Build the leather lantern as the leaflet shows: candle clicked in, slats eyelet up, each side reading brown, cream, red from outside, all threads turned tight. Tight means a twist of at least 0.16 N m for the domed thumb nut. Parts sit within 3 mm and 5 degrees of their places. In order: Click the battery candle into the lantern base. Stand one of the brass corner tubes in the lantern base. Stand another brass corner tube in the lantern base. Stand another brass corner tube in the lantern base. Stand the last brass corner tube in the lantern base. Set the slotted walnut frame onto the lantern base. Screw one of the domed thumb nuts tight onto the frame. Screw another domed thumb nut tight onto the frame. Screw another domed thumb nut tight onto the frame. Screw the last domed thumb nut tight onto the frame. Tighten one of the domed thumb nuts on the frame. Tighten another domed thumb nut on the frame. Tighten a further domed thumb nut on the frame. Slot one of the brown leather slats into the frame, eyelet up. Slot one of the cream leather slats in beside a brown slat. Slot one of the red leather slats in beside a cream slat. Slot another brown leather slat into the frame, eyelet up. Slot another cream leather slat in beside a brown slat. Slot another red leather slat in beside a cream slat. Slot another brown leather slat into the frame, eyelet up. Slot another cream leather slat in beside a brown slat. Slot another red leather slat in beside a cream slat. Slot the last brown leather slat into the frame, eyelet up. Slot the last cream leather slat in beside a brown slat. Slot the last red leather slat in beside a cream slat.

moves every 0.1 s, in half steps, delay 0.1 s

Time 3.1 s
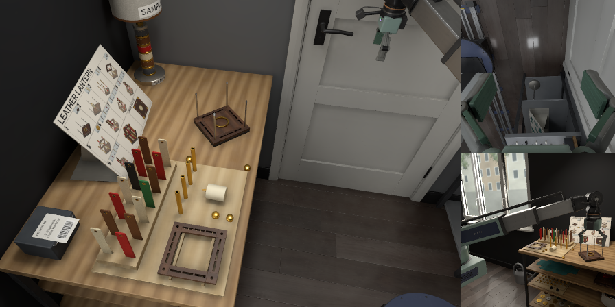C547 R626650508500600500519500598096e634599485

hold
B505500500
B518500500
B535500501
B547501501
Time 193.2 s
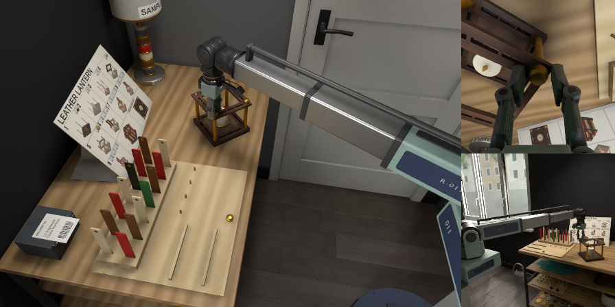C547 R489688474500600500456500410031e509632458

R500500500500414500500
R500500500500378500500
R500500500500366500500
R500500500500362500500
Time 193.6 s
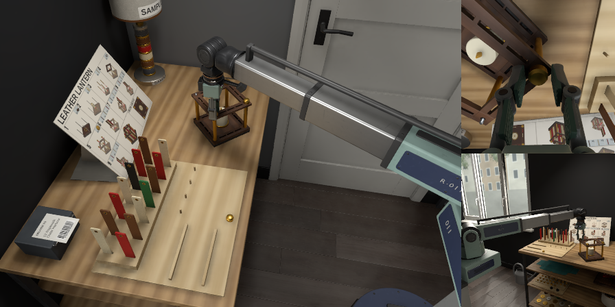C547 R489688474500600500499500400031e509632458

R500500500500360500500
R500500500500360500500
R500500500500360500500
R500500500500360500500
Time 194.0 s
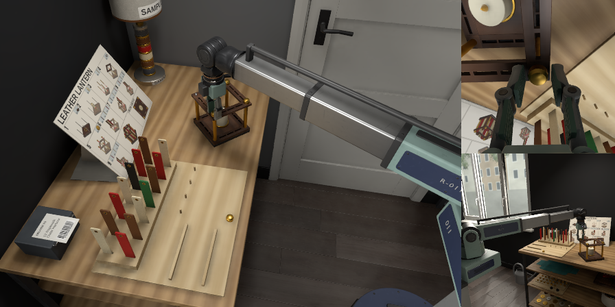C547 R489688474500600500562500421031e509632458

R500500500500360500500
R500500500500360500500
R500500500500360500500
R500500500500360500500
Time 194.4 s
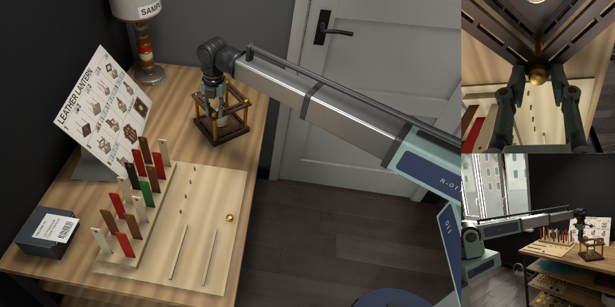C547 R489688474500600500599501487031e509632458

R500500500500360500500
R500500500500360500500
R500500500500360500500
R500500500502360499500
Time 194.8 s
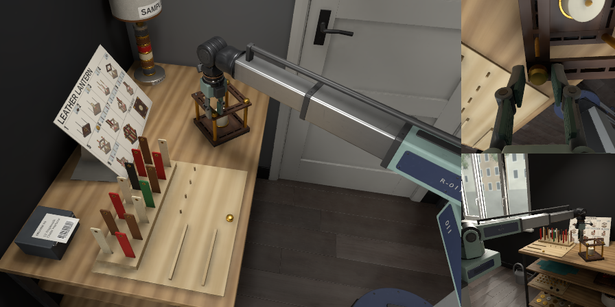C547 R489688474500600500580500560031e509632459

R500500500502360499500
R500500500500360500500
R500500500500360500500
R500500500500360500500
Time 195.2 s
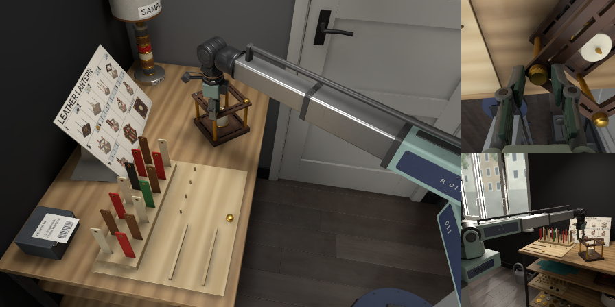C547 R489688474500600500506500600031e509632459

R500500500500360500500
R500500500500360500500
R500500500500360500500
R500500500500360500500
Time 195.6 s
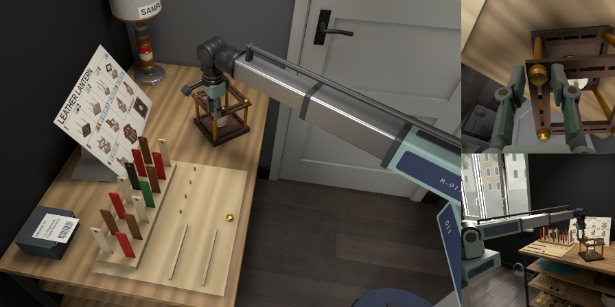C547 R489688474500600500442500581031e509632459

R500500500500368500500
R500500500500404500500
R500500500500444500500
hold
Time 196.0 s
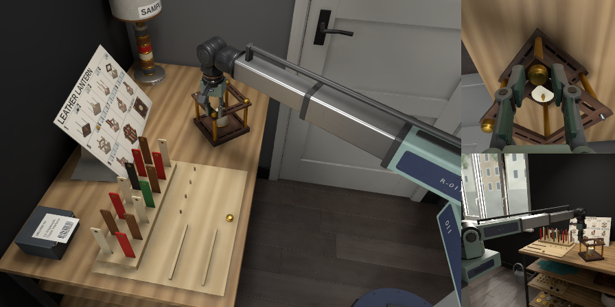C547 R489688474500600500403500523031e509632459

R500500500500494500480
hold
hold
hold
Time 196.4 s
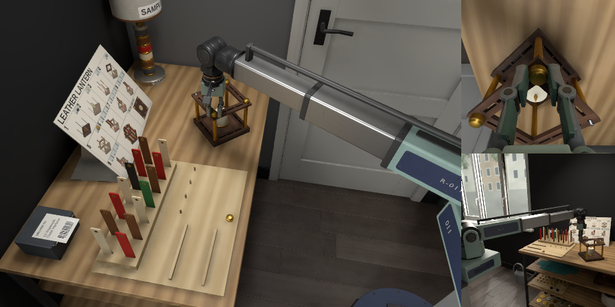C547 R489688474500600500401500513022e509632459

hold
hold
R500502500500546500500
R500502500500592500500
R500502500500630500500
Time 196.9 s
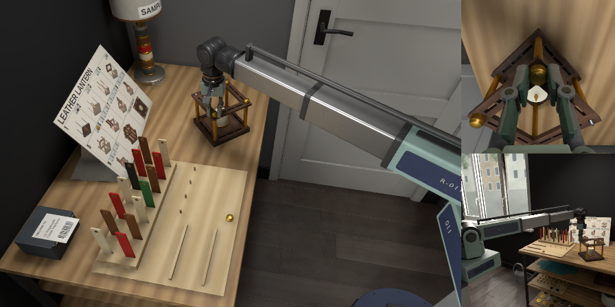C547 R489688474500600500403500524022e509632459

R500500500500644500500
R500500500500648500500
R500500500500650500500
R500500500500650500500
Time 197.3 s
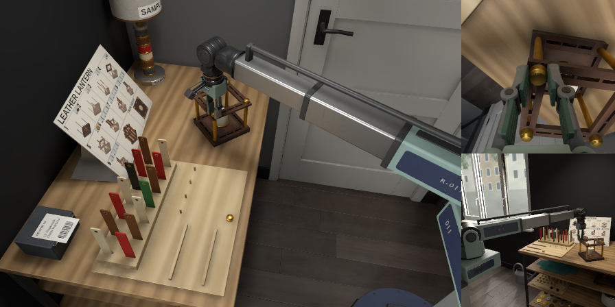C547 R489688474500600500448500585022e509632459

R500500500500650500500
R500500500500650500500
R500500500500650500500
R500500500500650500500
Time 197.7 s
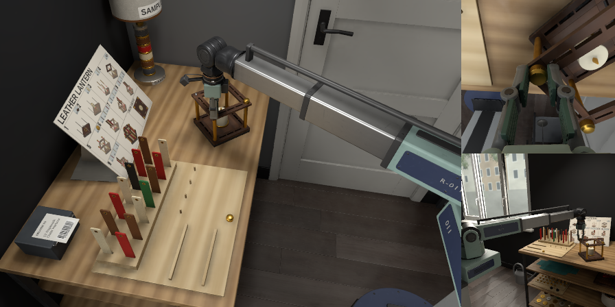C547 R489688474500600500518500598022e509632459

R500500500500642500500
R500500500500604500500
R500500500500560500500
hold
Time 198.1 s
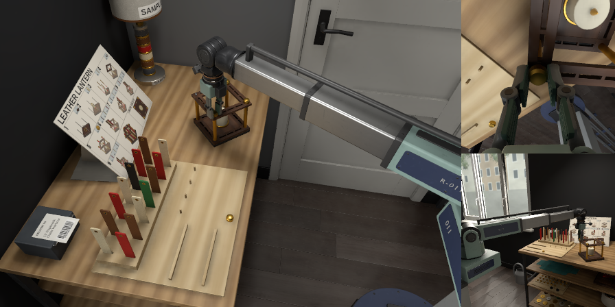C547 R489688474500600500581500559022e509632459

hold
hold
hold
R500500500500546500500
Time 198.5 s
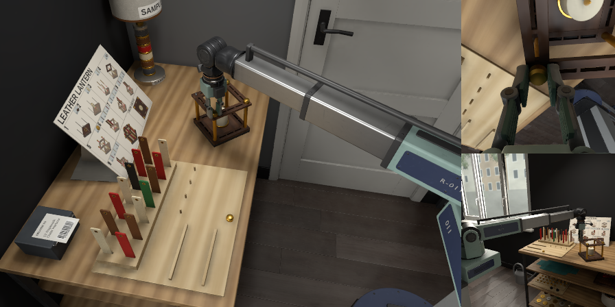C547 R489688474500600500587500550022e509632458

R500500500500588500500
R500500500500626500500
R500500500500630500500
R500500500500600500500
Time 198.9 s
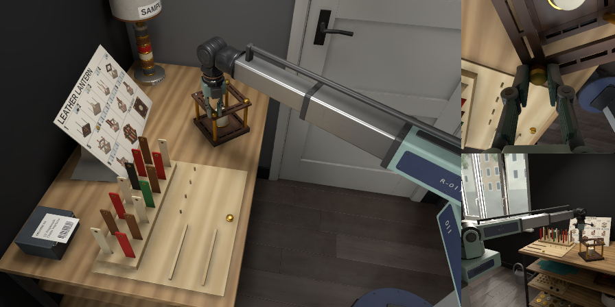C547 R489688474500600500600500507022e509632458

hold
hold
R500500500500508500500
hold
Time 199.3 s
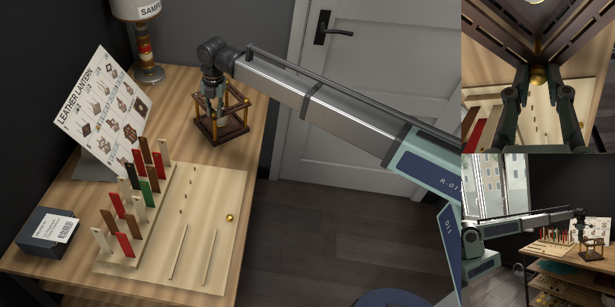C547 R489688474500600500597500474022e509632458

hold
hold
R500500500500544500500
R500500500500588500500
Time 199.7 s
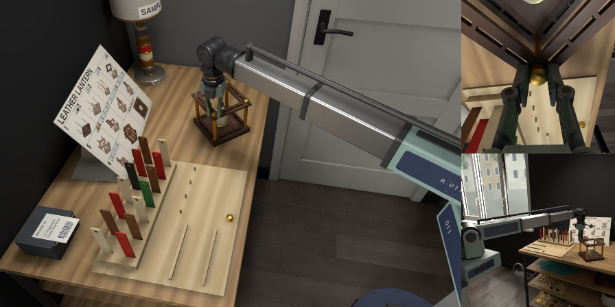C547 R489688474500600500596500473021e509632458

R500500500500626500500
R500500500500632500500
R500500500500600500500
R500500500500558500500
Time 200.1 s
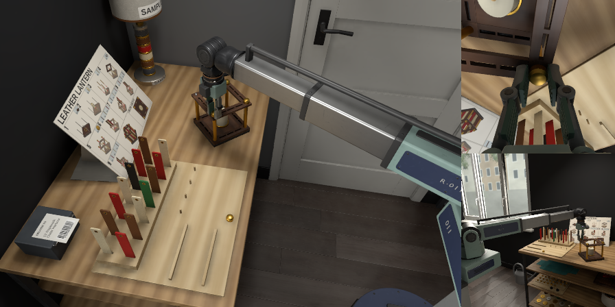C547 R489688474500600500562500422022e509632458

hold
hold
hold
hold
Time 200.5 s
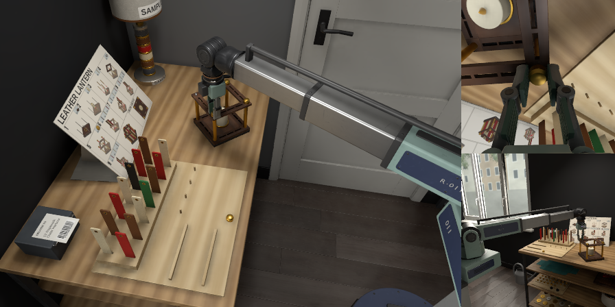C547 R489688474500600500549500413021e509632458

R500500500500502500511
hold
hold
hold
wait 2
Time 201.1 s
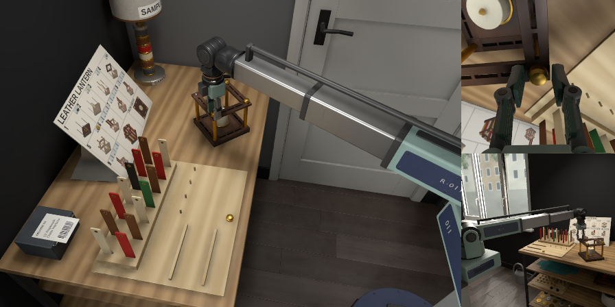C547 R489688474500600500549500413033e509632459

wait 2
R501476497
R502454492500496500505
R505448471500482500500
R508460447500468500500
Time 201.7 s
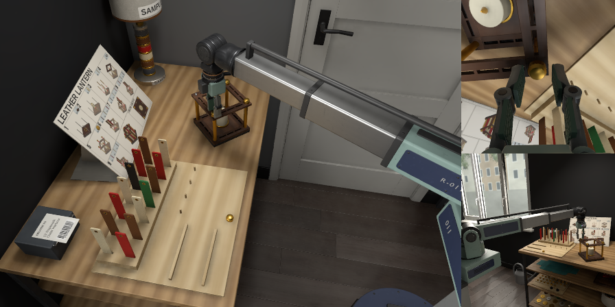C547 R490684474500600500549500413034e509630458

R513484428500456500500
R513502418500450500500
R515516416500448500500
R515524416500448500500
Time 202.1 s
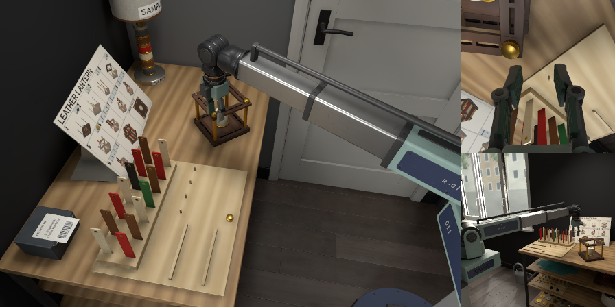C547 R491681462500600500568500427038e511626449

R514526415500448500500
R514528415500448500500
R515528416500448500500
R515528416500448500500
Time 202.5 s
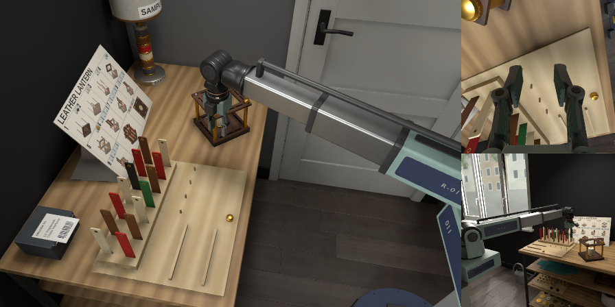C547 R493685449500600501586500450038e514629436

R515526416500448500500
R514526415497448499500
R514528415497450499500
R515528416499450498500
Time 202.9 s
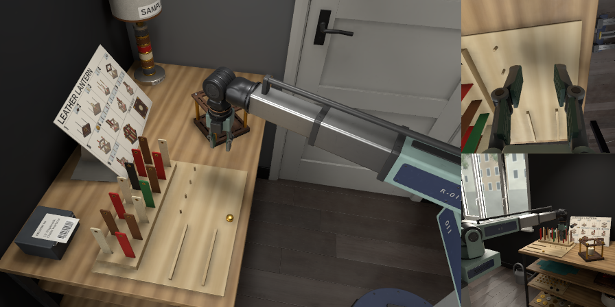C547 R496690434500600500598500480038e518634421

R515528416500450500500
R515526416500448500500
R514526415500448500500
R514528415500448500500
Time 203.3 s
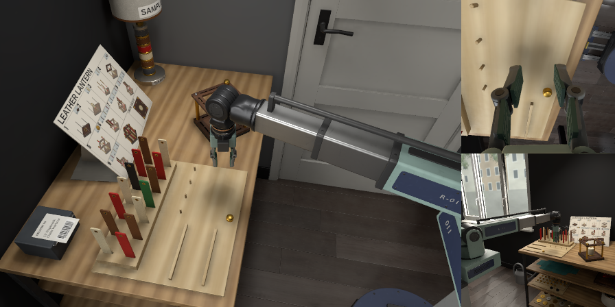C547 R498694422500600500600500505038e520637412

R514528415500448500500
R515528416498448501500
R515530416498448501500
R515534416498450501500
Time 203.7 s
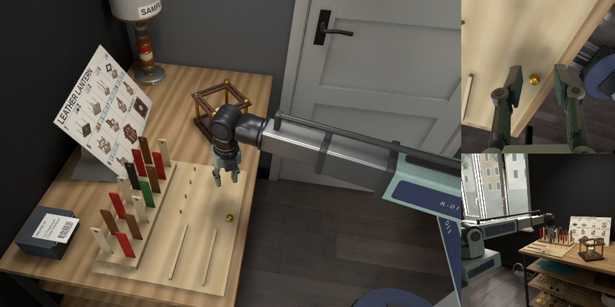C547 R500699406500600500593500537038e524642396

R515544416500450500500
R514552422500452500500
R511560440500464500500
R507558462500476500500
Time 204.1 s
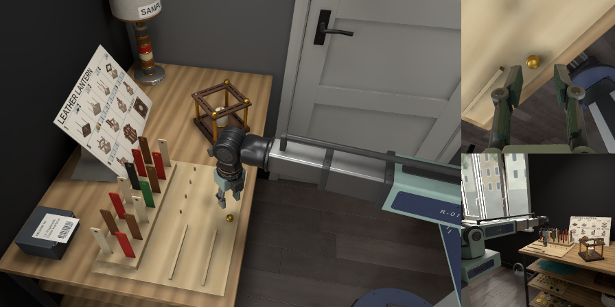C547 R502706395500600500581500558038e526646388

R502544482
hold
hold
R500502500
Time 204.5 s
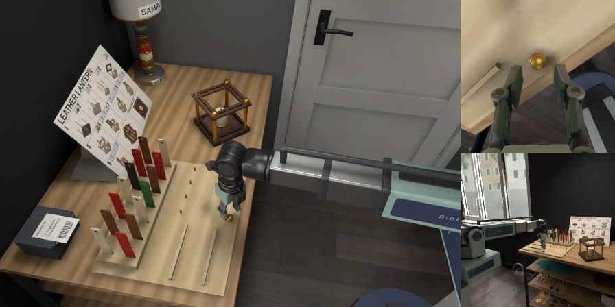C547 R503713392500600500577500564038e527653383

hold
hold
R500516500
R500532500
R500546500
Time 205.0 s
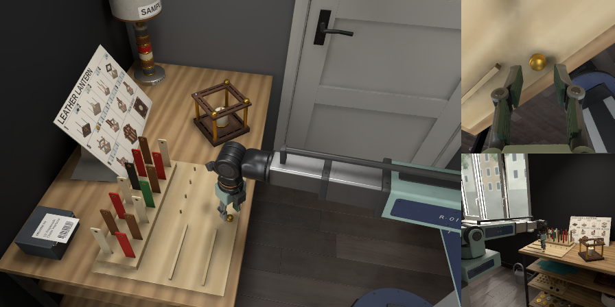C547 R503715392500600500577500564038e527655383

R500546500
R500534500
hold
hold
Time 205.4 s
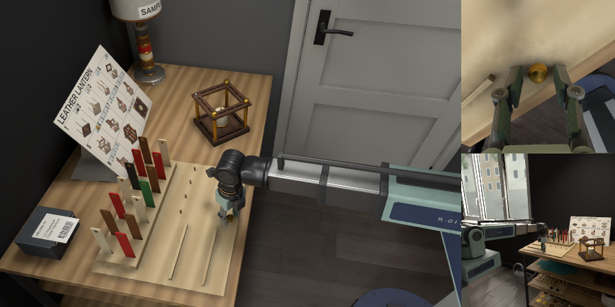C547 R503721392500600500577500564038e526660383

R500500500500500500474
hold
hold
hold
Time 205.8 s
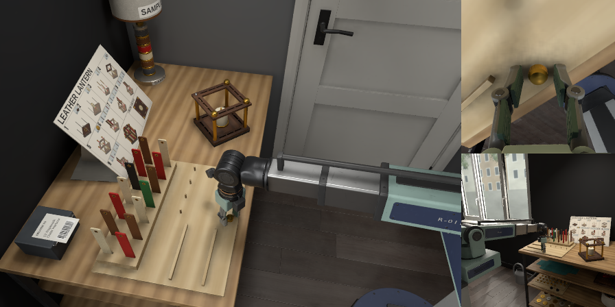C547 R503721392500600500577500564032e526660383

hold
hold
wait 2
R499476503
R498450508500494500500
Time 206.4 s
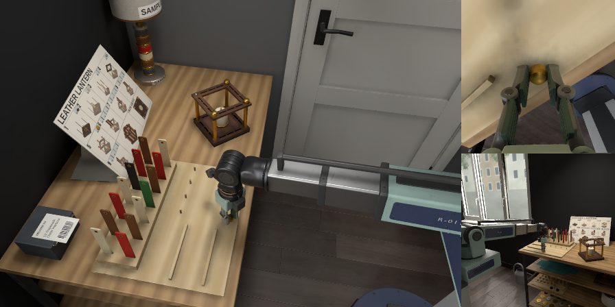C547 R503721392500600500577500564022e526660383

R494420523500482500500
R490406540500468500500
R485414555499458498500
R483428561499452498500
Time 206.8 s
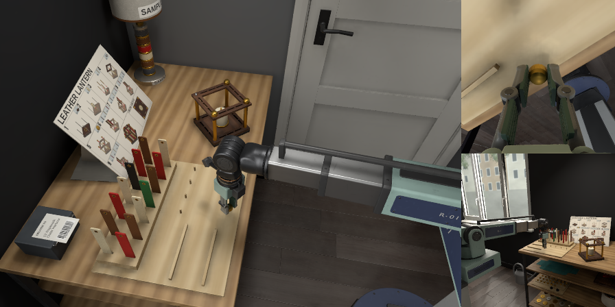C547 R502709396500600500570500572022e526651386

R481444562500448500500
R480454565500448500500
R482462564500448500500
R480470565500448500500
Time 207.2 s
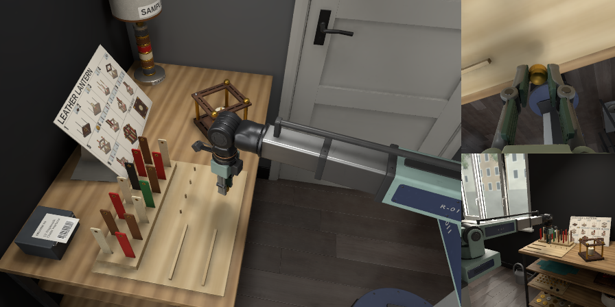C547 R499699406500600500547500588022e522642395

R480474565500448500500
R480476565500446500500
R481480567500448500500
R483482566500448500500
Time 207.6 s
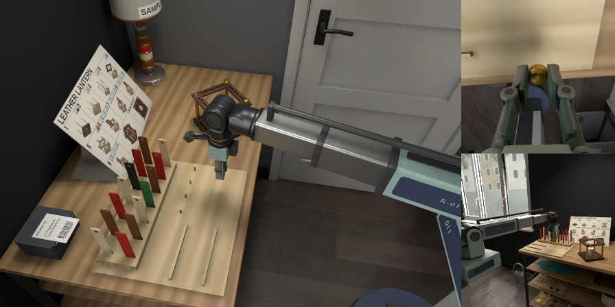C547 R496695416500600499519500598022e519638405

R482484564501448502500
R482484564501448502500
R480484565501448502500
R480484565502448499500
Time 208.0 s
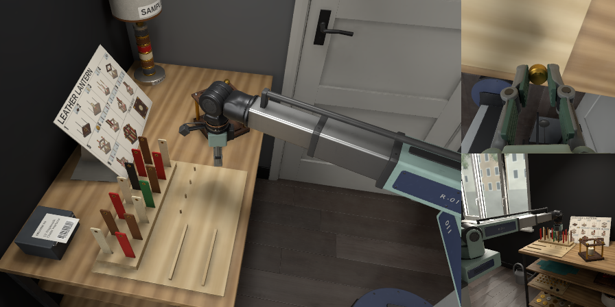C547 R493692427500600500490500600022e516636414

R481484567502448499500
R482484564500448500500
R482484564500448500500
R482484564500448500500
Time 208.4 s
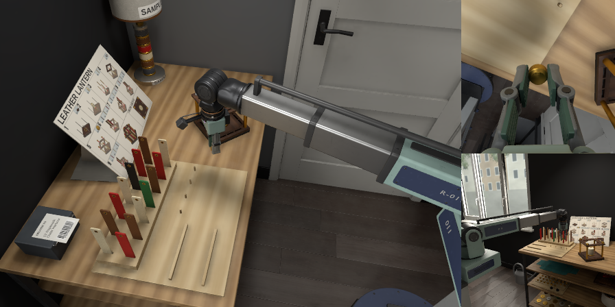C547 R490689439500600500459500591022e511633426

R480484565500446500500
R480484565500446500500
R481484567500448500500
R481484567500448500500
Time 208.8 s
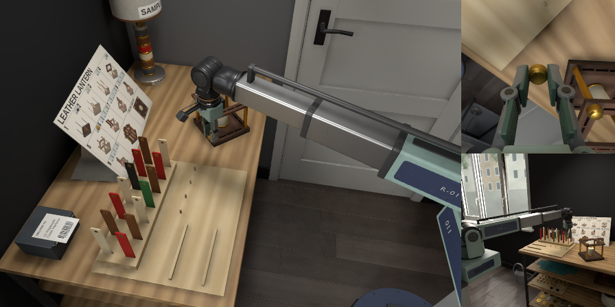C547 R487687448500600500437500577022e509631433

R480484565500448500500
R480484565500448500500
R482484564500448500500
R482484564501448502500
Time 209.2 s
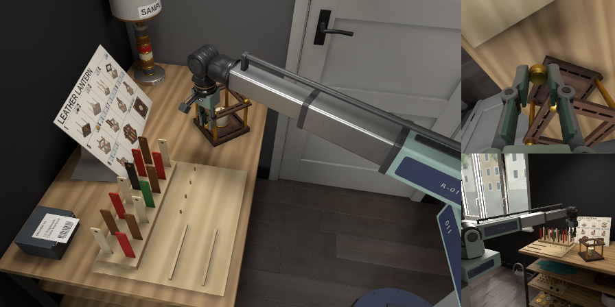C547 R484684460500600500415501553022e504629446

R482486564501448502500
R481486567500448500500
R481486567500448500500
R480484565500448500500
